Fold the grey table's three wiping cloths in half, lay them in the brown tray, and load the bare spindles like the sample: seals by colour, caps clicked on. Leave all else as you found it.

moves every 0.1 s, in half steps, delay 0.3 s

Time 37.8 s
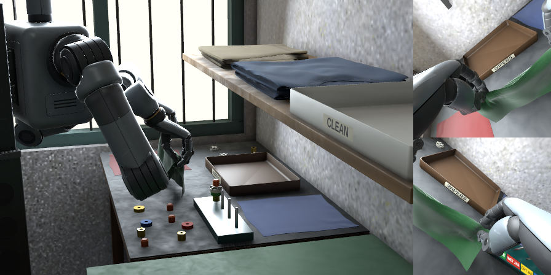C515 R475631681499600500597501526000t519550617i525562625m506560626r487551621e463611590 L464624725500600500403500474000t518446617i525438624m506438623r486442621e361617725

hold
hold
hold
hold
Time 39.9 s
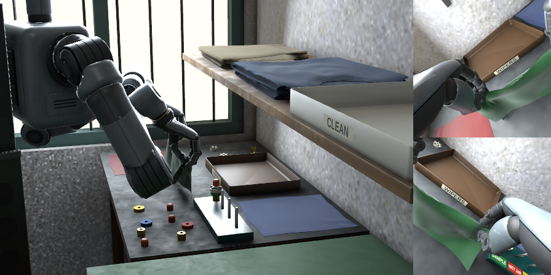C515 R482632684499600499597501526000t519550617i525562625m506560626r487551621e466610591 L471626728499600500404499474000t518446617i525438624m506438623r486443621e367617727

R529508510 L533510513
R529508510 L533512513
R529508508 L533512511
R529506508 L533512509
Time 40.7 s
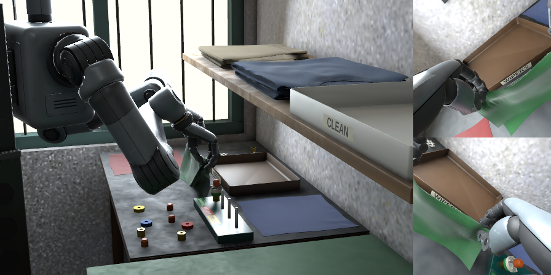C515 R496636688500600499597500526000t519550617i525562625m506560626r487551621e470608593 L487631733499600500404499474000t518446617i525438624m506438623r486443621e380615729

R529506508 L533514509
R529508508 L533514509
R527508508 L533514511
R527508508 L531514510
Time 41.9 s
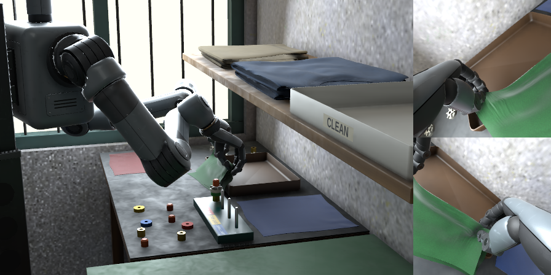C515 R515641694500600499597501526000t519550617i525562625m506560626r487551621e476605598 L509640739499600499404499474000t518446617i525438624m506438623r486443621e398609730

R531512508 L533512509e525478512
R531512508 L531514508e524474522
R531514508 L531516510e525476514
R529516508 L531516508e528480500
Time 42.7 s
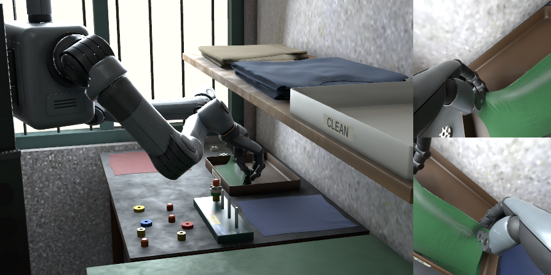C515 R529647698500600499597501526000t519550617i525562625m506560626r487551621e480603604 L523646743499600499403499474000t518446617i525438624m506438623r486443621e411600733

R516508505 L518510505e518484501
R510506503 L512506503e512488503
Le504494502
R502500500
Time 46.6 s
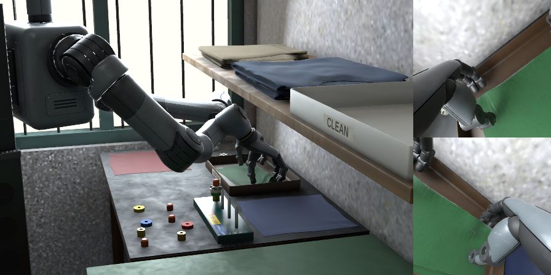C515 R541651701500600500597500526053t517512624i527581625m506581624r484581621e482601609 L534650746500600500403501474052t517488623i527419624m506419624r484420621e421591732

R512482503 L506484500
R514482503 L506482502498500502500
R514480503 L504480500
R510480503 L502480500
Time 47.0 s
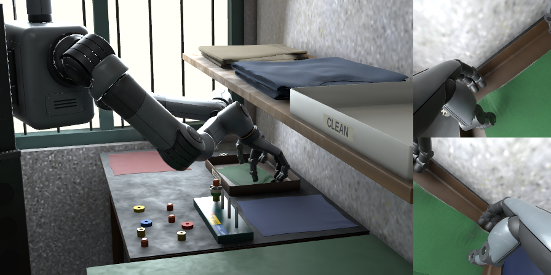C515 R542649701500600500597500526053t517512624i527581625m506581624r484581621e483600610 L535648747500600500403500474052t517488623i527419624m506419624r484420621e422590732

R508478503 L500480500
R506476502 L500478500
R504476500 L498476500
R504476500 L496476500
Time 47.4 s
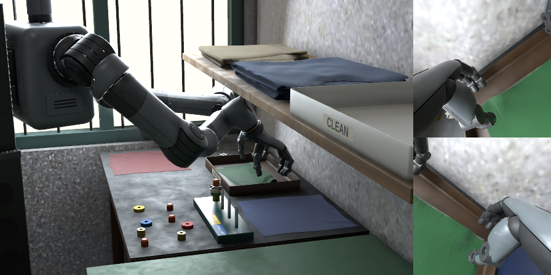C515 R545644702500600500597500526053t517512624i527581625m506581624r484581621e485599611 L535644747500600500403499474052t517488623i527419624m506419624r484419621e423589732

R502478500 L496480500
R502480500 L496482500
R500486500e508490497 L496486500
R500490500e506492498 L498490500
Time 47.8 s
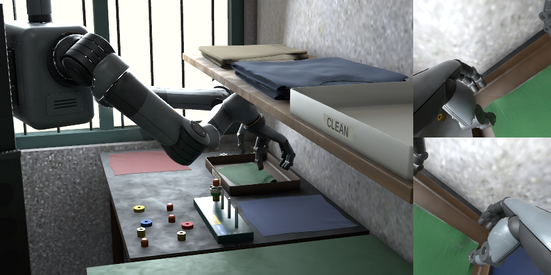C515 R546639702500600500597500526053t517512624i527581625m506581624r484581621e486597611 L535639747500600500403500474052t517488623i527419624m506419624r484419621e422588734

hold
hold
R500500500
hold
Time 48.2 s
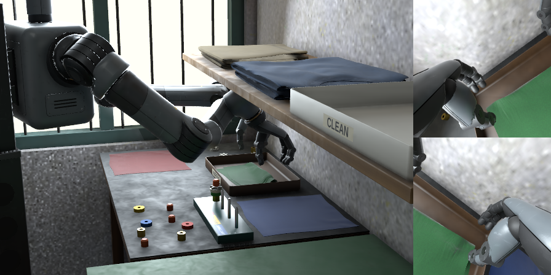C515 R546636702500600500597500526053t517512624i527581625m506581624r484581621e487596611 L534636747500600500404499474052t517488623i527419624m506419624r484419621e421588735

hold
R494500498 L496500498502500498500
R486500497 L492504497502500496500
R478500494 L486508497503500492500
R471498492 L484510495503500490500
R465498489 L480512494503500488500
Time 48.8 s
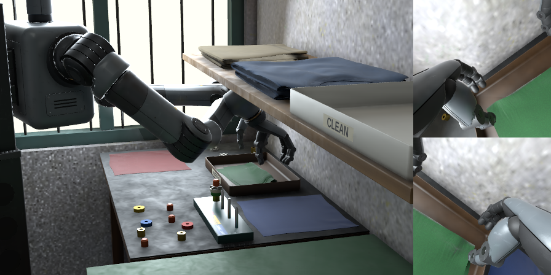C515 R546636702500600500597500526053t517512624i527581625m506581624r484581621e487596610 L534636746500600500404501474052t517488623i527419624m506419624r484419621e420589735

R461498489 L480512494503500486500
R459500491 L478514494503500486500
R459500491500498502500 L478514494503500486500
R459500491 L480518494503500488500
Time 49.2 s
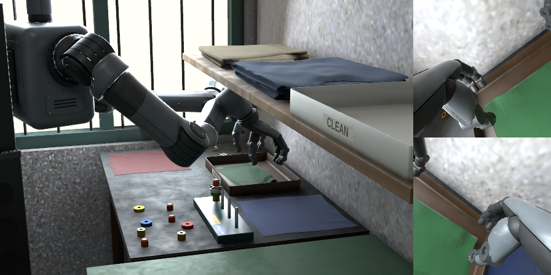C515 R539636700500600500597500526053t517512624i527581625m506581624r484581621e485599607 L531638746508600503404509474052t517488623i527419624m506419624r484419621e412596737

R459500489 L483520493503500488500
R459500491e491506483 L486520495
R459500491e493506485 L490522497
R462498493 L494524500e494504502
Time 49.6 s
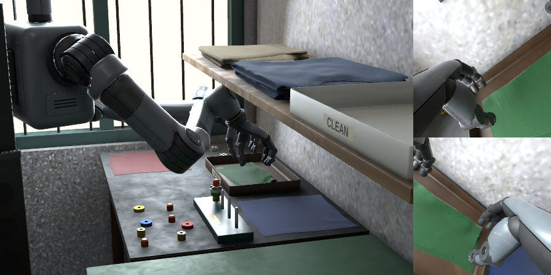C515 R530636698500600500596500527053t517512624i527581625m506581624r484581621e482601603 L527642745518598505405519474052t517488623i527419624m506419624r484419621e404602736

R468500494 L496522498
R476500496 L498516500
R482500499 L498512498
hold
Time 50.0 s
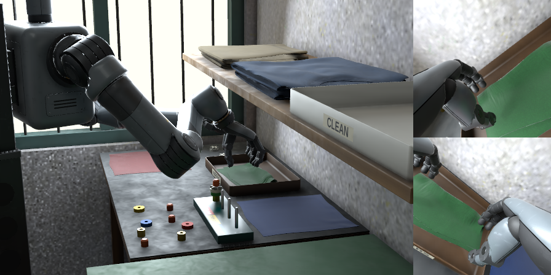C515 R522636696500600500596500527053t517512624i527581625m506581624r484581621e480602601 L525646744520598505406521474052t517488623i527419624m506419624r484419621e402603736

R498500500
hold
hold
L500502500
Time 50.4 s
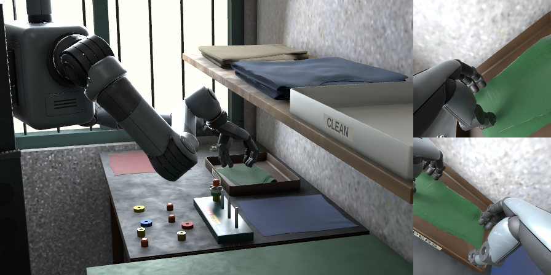C515 R518636696500600500596500527053t517512624i527581625m506581624r484581621e479603600 L525649744520598505406521474052t517488623i527419624m506419624r484419621e402604736

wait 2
L500502500
hold
L500502500
hold
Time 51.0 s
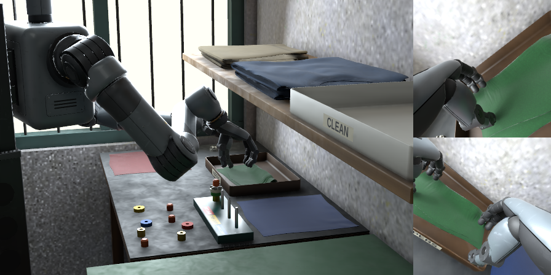C515 R518636696500600500596500527053t517512624i527581625m506581624r484581621e479603600 L525649744520598505406521474052t517488623i527419624m506419624r484419621e402604736

L500502500
hold
hold
hold
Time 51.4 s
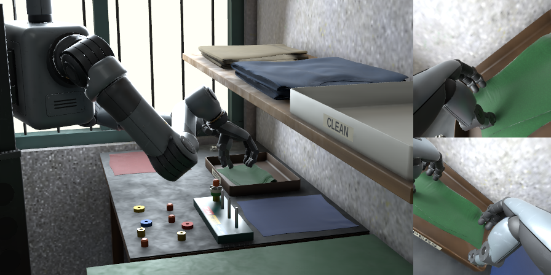C515 R519636696500600500596500527053t517512624i527581625m506581624r484581621e479603600 L525650744520598505406521474052t517488623i527419624m506419624r484419621e402604735

hold
L500500500
L502502500
hold
L500502500
hold
L500504500t500500501
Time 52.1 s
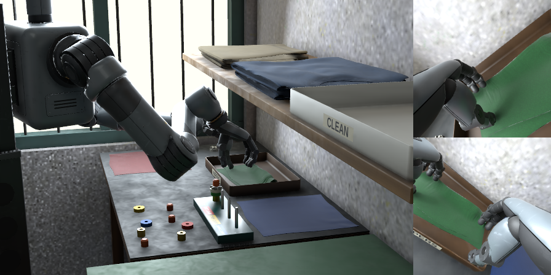C515 R518636696500600500596500527053t517512624i527581625m506581624r484581621e479603600 L525650744520598505406521474052t517488623i527419624m506419624r484419621e402604735

hold
L498502500
L494504498
L490504497
L488504495
L488504497
L490504497
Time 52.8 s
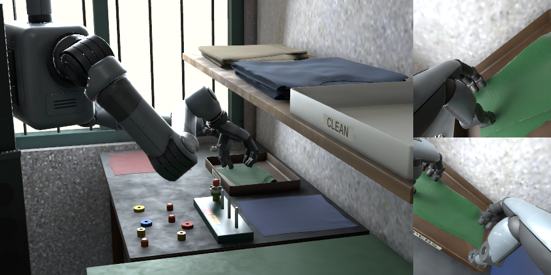C515 R518636696500600500596500527053t517512624i527581625m506581624r484581621e479603600 L525650743520598505406521474051t517486624i527419624m506419624r484419621e402604735

L490504497t500503500
L490506495
L488506495
L488504495t500504499
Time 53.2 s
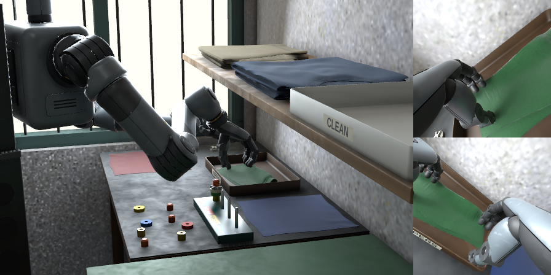C515 R518636696500600500596500527053t517512624i527581625m506581624r484581621e479603600 L522650742520598505406521474050t517486624i527419624m506419624r484419621e400605735

L492504497
L496504500t501505500
hold
L498504500
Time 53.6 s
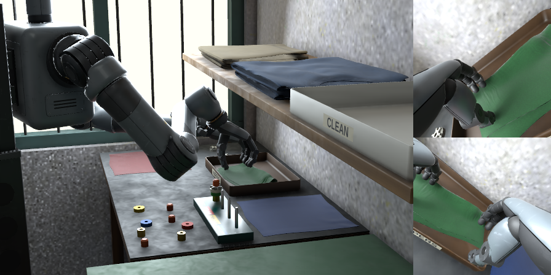C515 R518636696500600500596500527053t517512624i527581625m506581624r484581621e479603600 L520650741520598505406521474051t517487623i527419624m506419624r484419621e398606735

hold
L502504500
L506504502
L510504505
L512504505t500500501
L512502505
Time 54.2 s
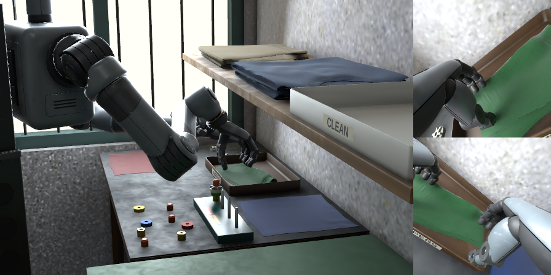C515 R518636696500600500596500527053t517512624i527581625m506581624r484581621e479603600 L520650742520598505406521474053t517489623i527419624m506419624r484419621e398606735

L512502505t499497500
L513502507
L513500507502500498500t500497499
L512500505t500497499
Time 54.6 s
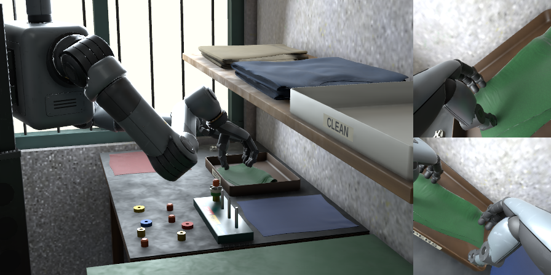C515 R518636696500600500596500527053t517512624i527581625m506581624r484581621e479603600 L523650742519598505406520474056t517491624i527419624m506419624r484419621e400605735

L512500503t500498500
L512500503
L512500505
L510498505
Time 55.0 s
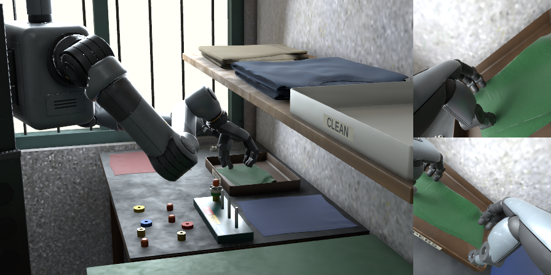C515 R519636696500600500596500527053t517512624i527581625m506581624r484581621e479603600 L525650743520598506406521474052t517488623i527419624m506419624r484419621e403604735

hold
Lt500501500
hold
hold
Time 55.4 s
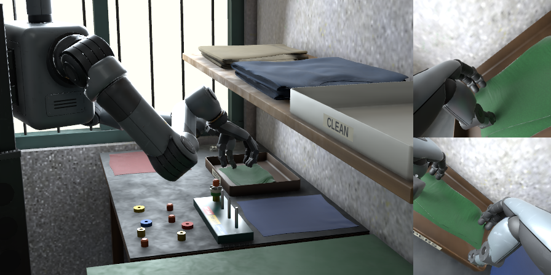C515 R519636696500600500596500527053t517512624i527581625m506581624r484581621e479603600 L528650744520598506406521474052t517487624i527419624m506419624r484419621e405603734

R494500500500502500500t500495500i501506500m500506500r499506500 L498492500500500502500t500506500i501495500m500495500r499494500
R488500501t500489500i501511500m500511500r499512500 L496480500498502504500t500511500i501489500m500489500r499488500
R480500504t500485500i501514500m500514500r499515500 L494466500498502506500t500515500i501485500m500485500r499485500
R474500504t500489500i501510500m500510500 L488458499497500510500
R467498506 L476460502497500510500
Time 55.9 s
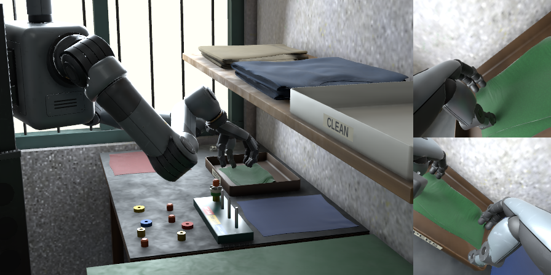C515 R518636696500600500597500526058t517510624i527584625m506584624r484584621e479604600 L527649744519598506405520475057t517490624i527417624m506416624r484416621e405603735

R463498507 L461466505497500508500
R461498509500502500500 L447476506497500508500
R459496509 L439482507497500508500
R459496507 L437488509498500506500
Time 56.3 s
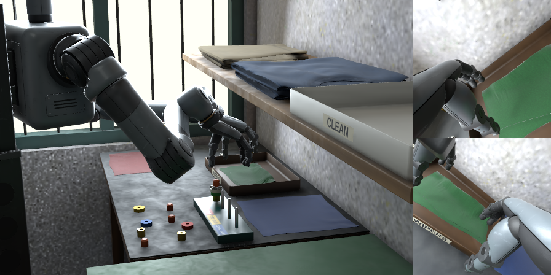C515 R511636697500600500597500526083t517497624i528596625m506596625r483597621e477605601 L522640745513599503404513475083t516503624i528404624m506403624r483404621e402601739

R459498507 L437490507498500506500
R461498509 L437490507499500508500
R461496513e495502514 L437488511499500508500
R460498519e496502520 L438492517
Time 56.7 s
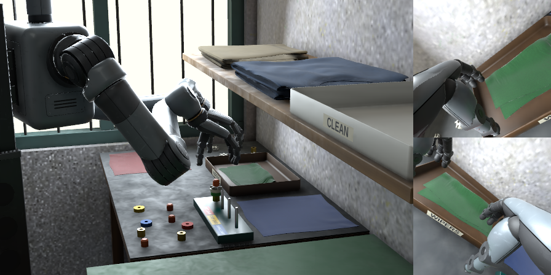C515 R503635699500600500597500525083t517497624i528596625m506596625r483597621e475607603 L510637746509600502404509474084t516503624i528404624m506403624r483404621e394603743

R462498523 L442496524498502504500
R462500529 L442498530498502504500
R463500533500502500500 L443500532e448488520
R461500533 L443500532500500504500e448486520
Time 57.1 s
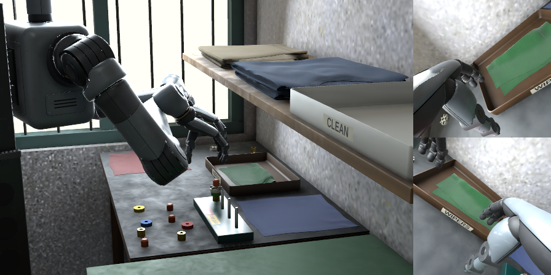C515 R495635702500600500597500525083t517497624i528596625m506596625r483597621e473608606 L497635749505600502404506474084t516503624i528404624m506403624r483404621e383604746

R461500533 L443500534500502504500e449488514
R461500533 L443500534498502504500e449488512
R463500533500502500500 L445500532
R466500529 L450500528500500504500
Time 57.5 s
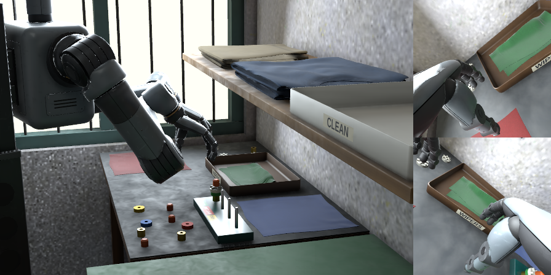C515 R486635709500600500597500524083t517497624i528596625m506596625r483597621e471610614 L484635756503600501403503475084t516503624i528404624m506403624r483404621e371602750

R470500526 L456500525
R479500518 L468500520500500502500
R487500513 L477500512
R493500508
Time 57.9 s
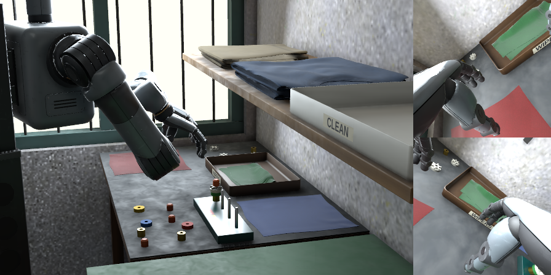C515 R479635715500600500597500523083t517497624i528596625m506596625r483597621e468610622 L473635763501600500403501476084t516503624i528404624m506403624r483404621e360599752

R498500502 L496500502
hold
hold
R496500504 L496502504
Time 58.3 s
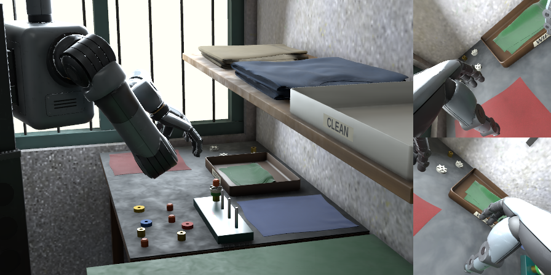C515 R476635718500600500597500523083t517497624i528596625m506596625r483597621e466610625 L468635765500600500403500476084t516503624i528404624m506403624r483404621e355597752

R489502511 L489502509
R483504519 L481504517
R478506524 L476506522500502500500
R474508530 L470508528
R469508534e489492535 L465508531
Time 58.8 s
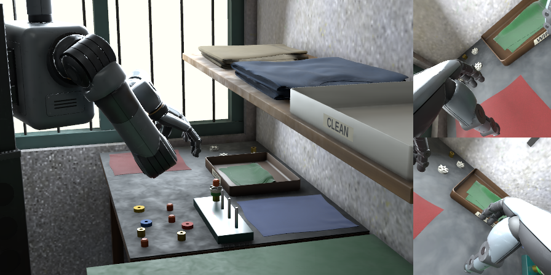C515 R474635720500600500597500523083t517497624i528596625m506596625r483597621e465610627 L466635767500600500403500476084t516503624i528404624m506403624r483404621e353597752

R469508536 L463508531
R469508536500500502500 L465508531
R469508536 L465508531
R467508536 L463508531
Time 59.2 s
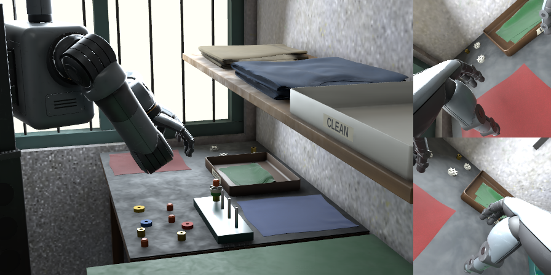C515 R469637726501600500597500523083t517497624i528596625m506596625r483597621e463610633 L460637772500600500403500477084t516503624i528404624m506403624r483404621e349594753

R467506536e493484536 L463508531
R467508536e505476537 L465508531
R469508534e505474537 L465510531
R469510534e501474536 L466512529
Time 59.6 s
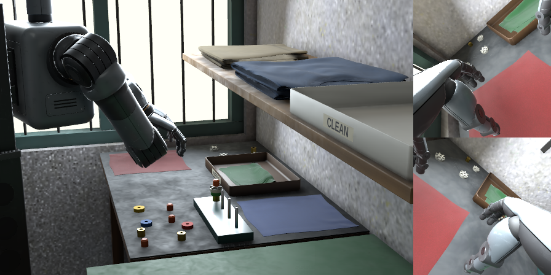C515 R462639734500600500597500523083t517497624i528596625m506596625r483597621e459608640 L453639779500600500403500477084t516503624i528404624m506403624r483404621e342591753

R469516532e501476534 L468516528
R472522526e502478530 L472522526500502502500
R476528520e500480522 L476530520
R483534515e501482518 L483534515500500500500
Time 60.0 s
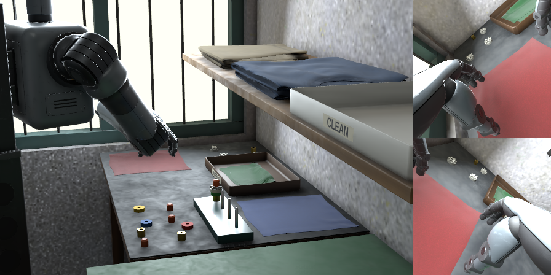C515 R455642742500600500597500523083t517497624i528596625m506596625r483597621e459601650 L444642787500600500403500477084t516503624i528404624m506403624r483404621e336587752

R487538509e505484514 L487536507
R492534505e509486511 L494532504
R496526502e508490507 L498524500
R500520500e506492502 L500516500
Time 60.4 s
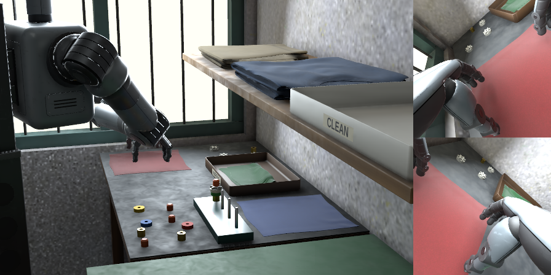C515 R451648745500600500597500523083t517497624i528596625m506596625r483597621e459598654 L440648790500600500403500478084t516503624i528404624m506403624r483404621e335587752

Re504496500
R500502498
L500500498
hold
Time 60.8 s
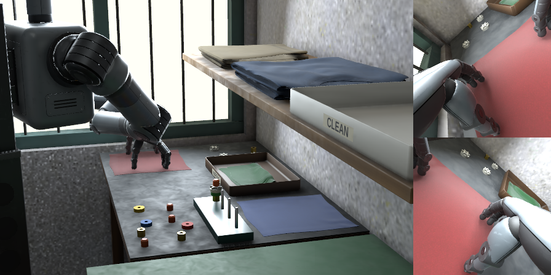C515 R451653746500600500597500523083t517497624i528596625m506596625r483597621e461595656 L440652790500600500403500478084t516503624i528404624m506403624r483404621e335589750

hold
R500504500 L500502500
R500506500 L500506500
R500508500 L500508500
R500508500 L500510500
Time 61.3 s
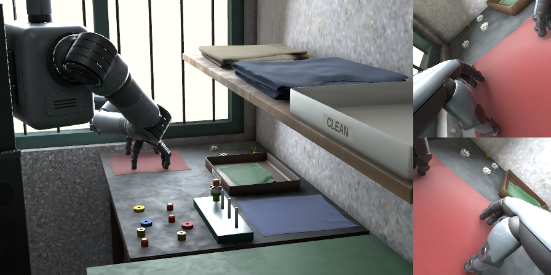C515 R450653746500600500597500523083t517497624i528596625m506596625r483597621e461596656 L440653790500600500403500478084t516503624i528404624m506403624r483404621e335589750

R500510500 L500512500m500500501
R500510500500500502500
L498510500m500499501
Rm500500501
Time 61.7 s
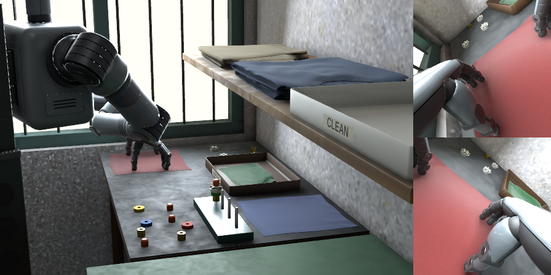C515 R450654746501600500597499523084t517497624i528596625m506596624r483597621e460596656 L440653790501600501403501478083t516503624i528404624m506404624r483404621e336590750

L498512500
hold
Lm500498501
hold
Rm500500502
hold
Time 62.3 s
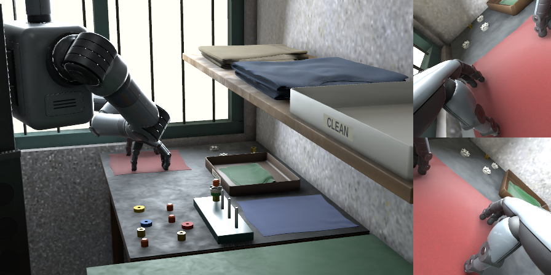C515 R450654746501600501597499523084t517497624i528596625m506597624r483597621e460596656 L440653790501600501403502478083t516503624i528404624m506404624r483404621e335590750

Rt500503500i500497500m500496501r500496500 Lt500497500i500504500m500503501r500502500
Rt500505500i500495500m500495500r501494500 Lt500495500i499506500m500505500r500504500
Rm500496500 Li499506500
Rt500504500i500495500m500495500r501494500 Lt500495500i499506500m500506500r500504500
Rt500505500i500495500m500494500r501494500 Lt500495500i499506500m500506501r500504500
Ri500495500r501494500 Lt500495500i499506500m500506501r500504500
Rt500505500i500495500m500499501r500495500 Lt500495500i499506500m500501501r500504500
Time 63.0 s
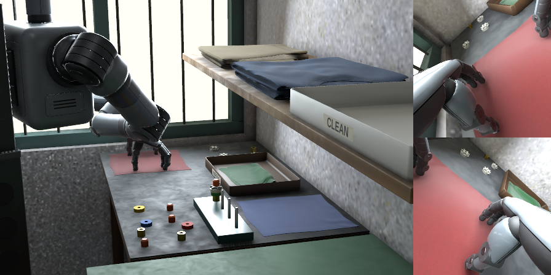C515 R451654746501600501597499523077t517501624i528592625m506596624r483591621e460596656 L440653790501600501403502478077t517500624i528409624m506405624r483407621e336590750

Rt500505500i500495500r500495500 Lt500495500i499506500r500504500
Rt500505500i500495500r500495500 Lt500495500i499506500r500504500
Rt500505500i500495500r500495500 Lt500495500i499506500r500504500
Rt500505500i500495500m500499500r500495500 Lt500495500m500501500r500505500
